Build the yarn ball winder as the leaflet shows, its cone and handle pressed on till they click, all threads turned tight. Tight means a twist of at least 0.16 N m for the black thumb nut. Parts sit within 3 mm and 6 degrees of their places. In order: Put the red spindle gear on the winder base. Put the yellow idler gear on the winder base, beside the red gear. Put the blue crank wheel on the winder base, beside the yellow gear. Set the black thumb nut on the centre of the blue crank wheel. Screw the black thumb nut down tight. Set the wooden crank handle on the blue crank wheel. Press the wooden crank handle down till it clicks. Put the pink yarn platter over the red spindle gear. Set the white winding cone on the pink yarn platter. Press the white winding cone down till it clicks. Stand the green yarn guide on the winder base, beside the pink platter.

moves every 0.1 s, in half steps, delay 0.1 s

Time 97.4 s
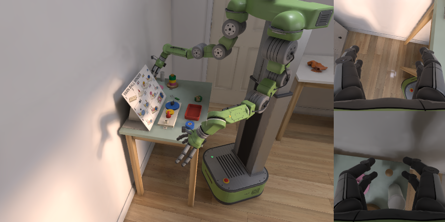C537 R461701663448585504509500600059t519462647i518537647m482538647r482463647e553634612 L510690425441580504508500600126t518574647i518426647m482426647r482574647e608648469

hold
hold
R500514500501500503500t500506500i500494500m500494500r500506500
R498530499t500511500i500489500m500488500r500511500
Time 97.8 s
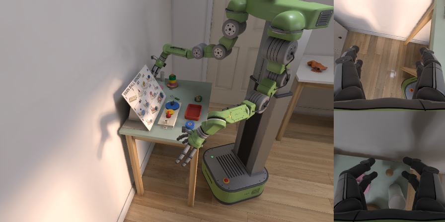C537 R461701663448585504509500600059t519462647i518537647m482538647r482463647e553634612 L510690425441580504508500600126t518574647i518426647m482426647r482574647e608648469

R501534498t500512500i500488500m500488500r500512500
R501524498t500513500i500487500m500487500r500512500
R503512499t500513500i500487500m500487500r500512500
Rt500506500i500494500m500494500r500506500
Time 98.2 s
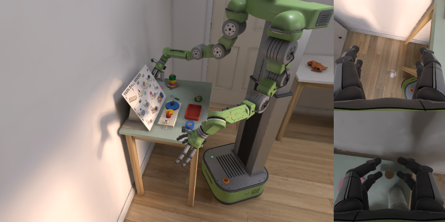C537 R461708663447585505509500600030t519478647i518523647m482523647r482476647e552636612 L510690425441580504508500600126t518574647i518426647m482426647r482574647e608648469

Rt500505499i500492498m500492498r500508498
Rt500508497i500487496m500487495r500513496
Rt500512495i500483493m500482492r500518493
Rm500483493
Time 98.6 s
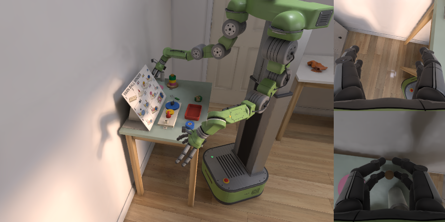C537 R461708663447585505509500600007t519488645i518511645m482517646r482482646e552636612 L510690425441580504508500600126t518574647i518426647m482426647r482574647e608648469

Rt500504498i500494497
R503494497t500499501i500501501m500487496r500512496
R505476491499496502500t500494503i500508504m500495499r500504499
R511456480499490502500i500508503
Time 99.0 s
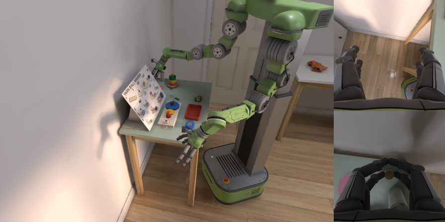C537 R461708662447585505509500600000t519491644i518506643m482517646r482482646e552636612 L510690425441580504508500600126t518574647i518426647m482426647r482574647e608648469

R525448451500478500500t499500500i500501500m500489496r500510497
R538452418500468500500t500507497i500491496m500483493r500517494
R546458399500458500500m500483493r500517493
R548464394500452500500t500504498
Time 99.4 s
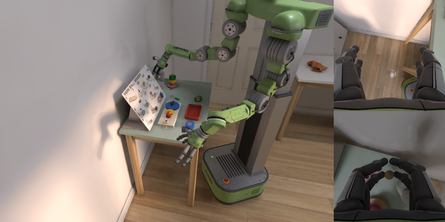C537 R466698650446584496491499600000t518492644i518506643m482517646r482482646e559637606 L510690425441580504507500600126t518574647i518426647m482426647r482574647e608648469

R547470391498448499500t500499500i500501500m500487495r500512495
R547474389498446499500t500494502i500508503m500495499r500504499
R547476391498444499500
R547478389499442497500t500499500i500501500m500489496r500510496
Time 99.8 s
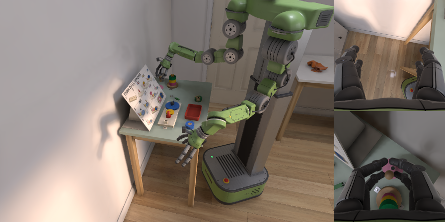C537 R476692627451584478456498590004t519489645i518509644m482517647r482482646e568639597 L510690425441580504508500600126t518574647i518426647m482426647r482574647e608648469

R549480390499440497500t500507497i500491496m500483493r500517493
R550484388498440499500m500483493
R548488387498442499500
R548492387498444499500t500499500i500500501m500487495r500512496
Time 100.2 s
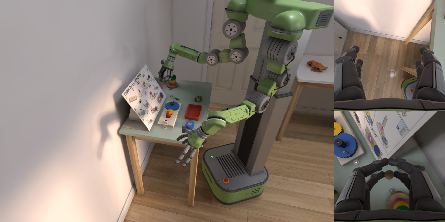C537 R485688606463585462427498568000t519492643i518505642m482517646r482482646e574638590 L510690425441580504508500600126t518574647i518426647m482426647r482574647e608648469

R548496387498444499500t500494502i500508503m500495498r500504499
R548502387499446497500m500495499
R547508389499450497500t500500501i500501500m500489497r500510497
R546516393498456499500t500506498i500491496m500483493r500517494
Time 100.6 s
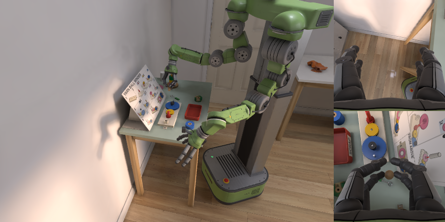C537 R495687580483585451405499531008t519487645i518511644m482517647r482482646e578637584 L510690425441580504508500600126t518574647i518426647m482426647r482574647e608648469

R538524411498464499500
R528524434498474499500t500504498
R518516464498486499500t500499500i500501500m500488495r500513495
Rt500494502i500508503m500496499r500505499e498512499
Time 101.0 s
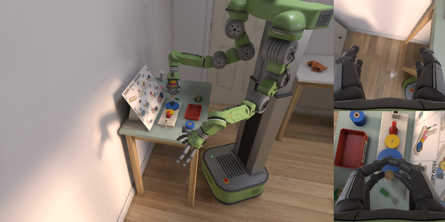C537 R502691564494585448400499510000t519492643i518505642m482516646r482482646e581638579 L510690425441580504508500600126t518574647i518426647m482426647r482574647e608648469

hold
Rt500500501i500501500m500489496r500510496
Rt500507497i500491496m500483493r500517493
Rm500483493
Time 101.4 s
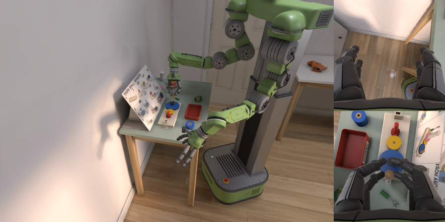C537 R503692562495585447400499507006t519488645i518510643m482517646r482482646e581639579 L510690425441580505508500600126t518574647i518426647m482426647r482574647e608648469

R502498501i500494498
Rt500499500i500501501m500487495r500512496
Rt500494503i500508504m500495499r500504499
Ri500508503
R502498501t500500501i500501500m500489496r500510496
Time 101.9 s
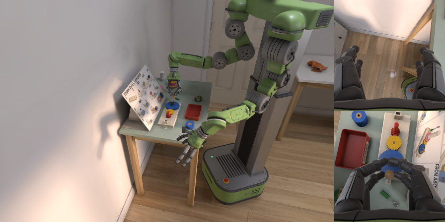C537 R503692562495585447400499507004t519488645i518509644m482517647r482482646e581639579 L510690425441580505508500600126t518574647i518426647m482426647r482574647e608648469

Rt500507497i500491496m500483493r500517494
R502504501498500499500m500483493
R500512500496500499500
R500518500494500498500t500499500i500501500m500487495r500512496
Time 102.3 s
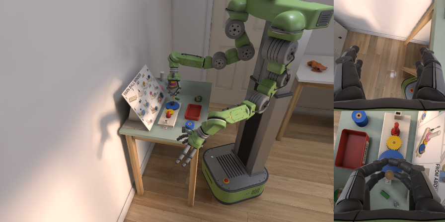C537 R503693562496585447400500507000t519492643i518505642m482517646r482483646e581639579 L510690425440580505508500600126t518574647i518426647m482426647r482574647e608648469

R502522501t500494502i500508503m500495499r500504499
R502522501
R503524499t500499500i500501500m500489496r500510496
R503520499t500507497i500491496m500483493r500517493
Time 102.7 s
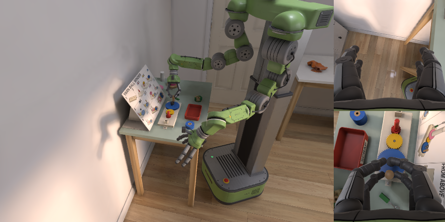C537 R503698562496583445400501507008t519487645i518511644m482518647r482482646e580641580 L510690425441580505508500600126t518574647i518426647m482426647r482574647e608648469

Rm500483493
Rr500516494
Rt500499500i500500501m500487495r500512496
Rt500494502i500508503m500495498r500504499
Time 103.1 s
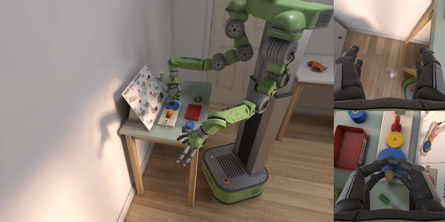C537 R503700562496583445400500507000t519492643i518505642m482517646r482483646e580642580 L510690425441580505508500600126t518574647i518426647m482426647r482574647e608648469

Rt500493503i500509504m500497499r500503500
R502498501t500489503i500513503m500503500r500498500
R502496501t500486502i500516502m500509500r500492500
Rt500487501i500515501m500510500r500490500
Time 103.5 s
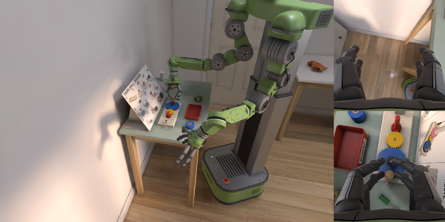C537 R503700562496583445400500507018t519482646i518516646m482519647r482481647e580642580 L510690425441580505508500600126t518574647i518426647m482426647r482574647e608648469

Rm500508500
Rt500497500
hold
R502492501502500501500t500505500i500495500m500495500r500505500
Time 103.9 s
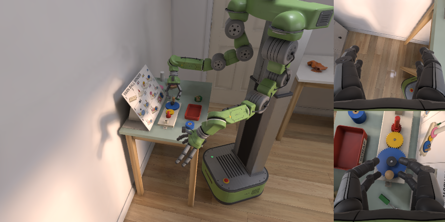C537 R503699562496583445400500507041t519472647i518528646m482528647r482472647e580642580 L510690425440580505508500600126t518574647i518426647m482426647r482574647e608648469

R501476503504500499500i500495500m500495500
R503468503t500505500i500495500m500495500r500505500
R504472501502500501500t500505500i500495500m500495500r500505500
R502482501t500505500i500495500m500495500r500505500
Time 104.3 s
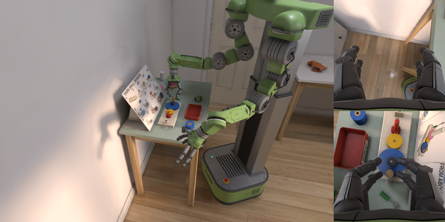C537 R503695562496585447400500507030t519477647i518523646m482523647r482477647e581640579 L510690425441580505508500600126t518574647i518426647m482426647r482574647e608648469

Rt500505500i500495500m500495500r500505500
R502500501t500505500i500495500m500495500r500505500
R502502501t500505500i500495500m500495500r500505500
R502504501t500505500i500495500m500495500r500505500
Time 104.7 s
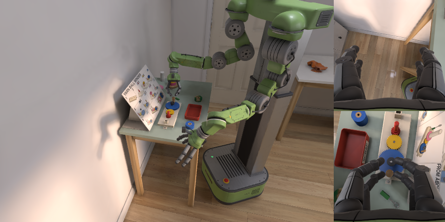C537 R503693562496585447400500507018t519484647i518518647m482517647r482483647e581639579 L510690425441580505508500600126t518574647i518426647m482426647r482574647e608648469

Rt500505500i500495500m500495500r500505500
R502502501t500505500i500495500m500495500r500505500
R502502501t500505500i500495500m500495500r500505500
R502502501t500505500i500495500m500495500r500506500
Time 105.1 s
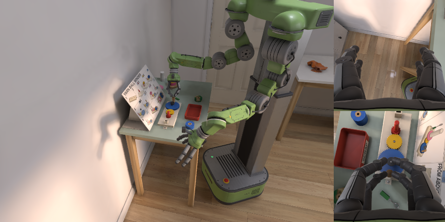C537 R503694562496585447400500507006t519490647i518512647m482511647r482488647e581639579 L510690425440580505508500600126t518574647i518426647m482426647r482574647e608648469

R502502501t500505500i500495500m500495500r500506500
R502506501i500495500m500495500r500505500
R502514501t500505498i500493497m500493497r500507497
R502522501t500508496i500488494m500488494r500512494
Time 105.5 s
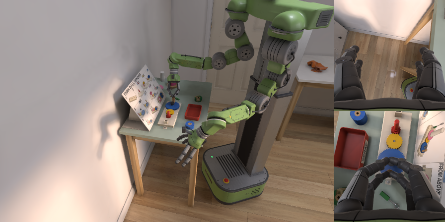C537 R503695562496585447400500508000t519494647i518508647m482507647r482493647e581640579 L510690425440580505508500600126t518574647i518426647m482426647r482574647e608648469

R504530499t500504498i500495497m500494497r500506497
R504536499i500495498r500507498
R504536499
R504536501i500495498
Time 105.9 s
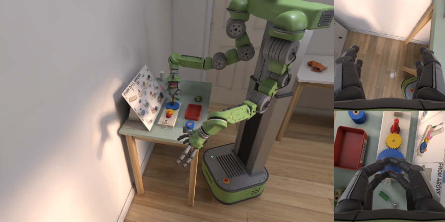C537 R503696562495585448400498508000t519495647i518507646m482507646r482492646e580640579 L511690425440580505508500600126t518574647i518426647m482426647r482574647e608648469

hold
R504530501
R504518501t500503498
R504506501i500496498
R504494501t500502498
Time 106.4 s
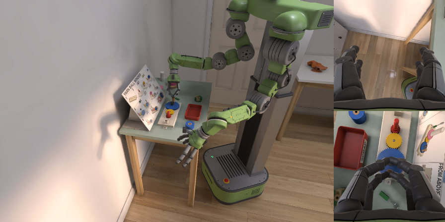C537 R503696562495585448400499508000t519495646i518507647m482507646r482492646e580640579 L510690425440580505508500600126t518574647i518426647m482426647r482574647e608648469

R504488501
hold
R504494499t500503499
hold
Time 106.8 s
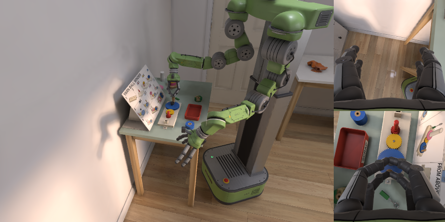C537 R503694562496585447400500507000t519494646i518507646m482507646r482494647e581639579 L510690425441580505508500600126t518574647i518426647m482426647r482574647e608648469

Rm500495498r500505498
Rt500501499i500498499m500497499r500503498
Rt500492500i500507500m500506500r500494500
R502504501t500483500i500516500m500515500r500484500
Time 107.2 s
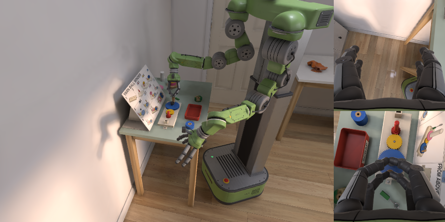C537 R503694562496585447400500507000t519494646i518507646m482507646r482494646e581639579 L510690425441580505508500600126t518574647i518426647m482426647r482574647e608648469

R502514501t500482501i500518501m500517501r500482501
R504522501m500513500r500487500
R504526501i500506500
R502520501t500499500
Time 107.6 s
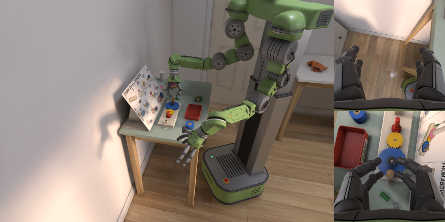C537 R503698562496585447400500507033t519475647i518524647m482523647r482477647e581640579 L510690425440580505508500600126t518574647i518426647m482426647r482574647e608648469

Rm500501500r500499500
R502502501t500501500i500499500
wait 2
R500500500t500505500i500495500m500495500r500505500
R498502499t500506500i500490500m500490500
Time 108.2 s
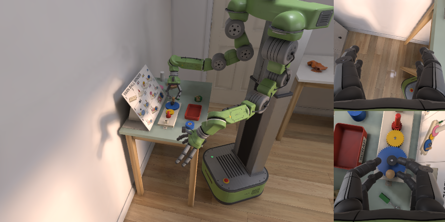C537 R503700562496585447400500507033t519476647i518525646m482524646r482476646e581641579 L510690425440580505508500600126t518574647i518426647m482426647r482574647e608648469

Rt500506500i500495500m500495500r500505500
Rt500506500i500495500m500495500r500505500
Ri500497500m500499500r500505500
Rt500502499i500497499m500496499r500503499
